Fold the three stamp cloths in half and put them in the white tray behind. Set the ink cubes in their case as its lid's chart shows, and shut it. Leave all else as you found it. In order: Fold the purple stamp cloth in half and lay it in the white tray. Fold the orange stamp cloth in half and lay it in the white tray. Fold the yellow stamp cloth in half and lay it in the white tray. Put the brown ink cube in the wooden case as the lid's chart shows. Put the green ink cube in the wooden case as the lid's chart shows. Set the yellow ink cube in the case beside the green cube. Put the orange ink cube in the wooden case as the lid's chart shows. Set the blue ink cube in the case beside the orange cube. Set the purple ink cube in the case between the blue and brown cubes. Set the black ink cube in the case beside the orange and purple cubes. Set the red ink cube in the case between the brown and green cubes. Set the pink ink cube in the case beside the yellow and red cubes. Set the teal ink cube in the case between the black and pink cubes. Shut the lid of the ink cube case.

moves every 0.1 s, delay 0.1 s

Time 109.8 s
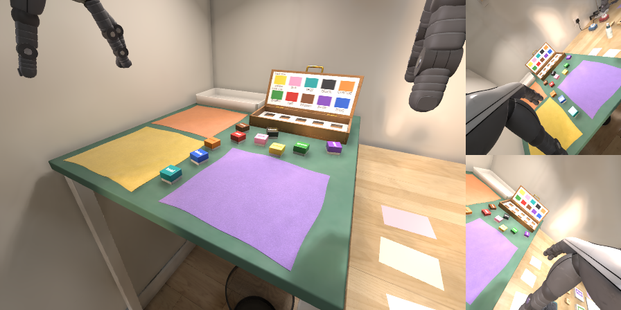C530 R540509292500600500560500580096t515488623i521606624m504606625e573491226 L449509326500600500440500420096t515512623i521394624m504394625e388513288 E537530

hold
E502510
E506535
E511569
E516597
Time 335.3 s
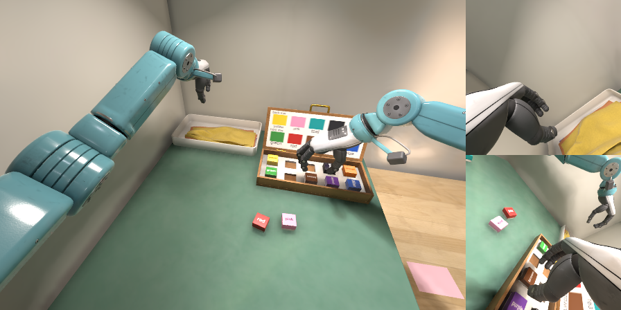C540 R556597347504599513405500530047t515516625i521577625m504578625e615546276 L480568399504594533490533406033t515477624i521429625m504429625e443553299 E500540

R468499474500504501500
R468501474500504501500e498493502
R467502475500505500500
R467503475500505500500
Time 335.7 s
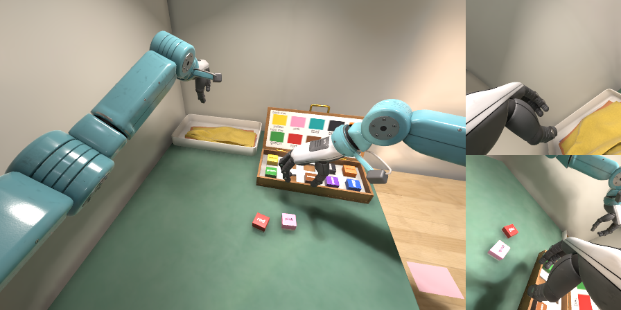C540 R542597336505599513407500536047t515516625i521577625m504578625e616544276 L480568399504594533490533406033t515477624i521429625m504429625e443553299 E500540

R468506475499504500500
R468508475499504500500
R469510475500505500500
R471514476500505500500
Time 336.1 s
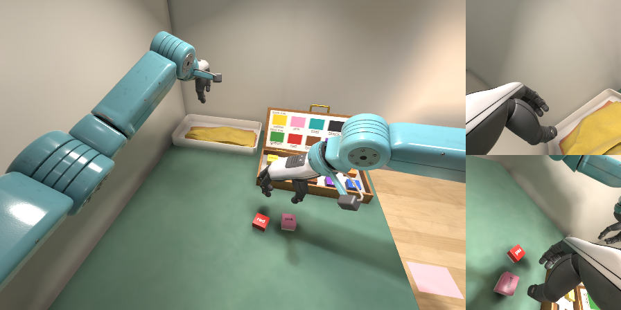C540 R528599326506599512409500542047t515516625i521577625m504578625e612543280 L480568399504594533490533406033t515477624i521429625m504429625e443553299 E500540

R474517480500504501500
R483519487
R492519494500501500500
R498515498
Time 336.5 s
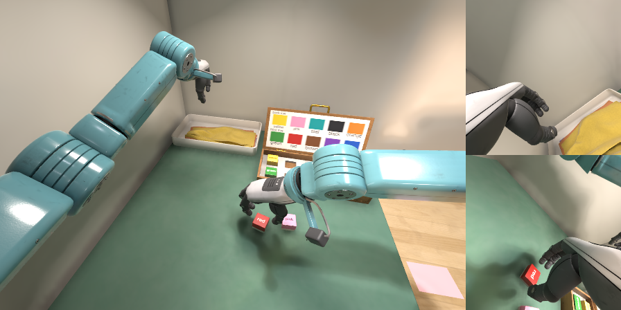C540 R518606317506599512412500547047t515516625i521577625m504578625e606548284 L480568399504594533490533406033t515477624i521429625m504429625e443553299 E500540

R500510499
hold
hold
hold
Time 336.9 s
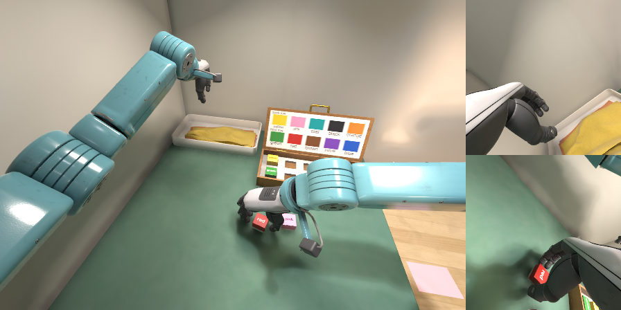C540 R517611317507599512412500548047t515516625i521577625m504578625e606551284 L480568399504594533490533406033t515477624i521429625m504429625e443553299 E500540

Rt500507500i500495500m500496500
hold
Rt500506500i500495500m500496500
Rt500505500i500495500m500496500
Rt500504500i500495500m500496501
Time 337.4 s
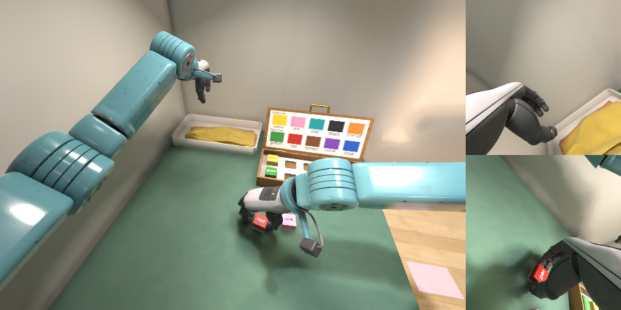C540 R517611317507599512412500548036t515522625i521573625m504574625e606551284 L480568399504594533490533406033t515477624i521429625m504429625e443553299 E500540

Rt500504500i500495500m500496501
Rt500500499i500499500m500495500
Rm500494500
Rt500504499i500497499m500499499
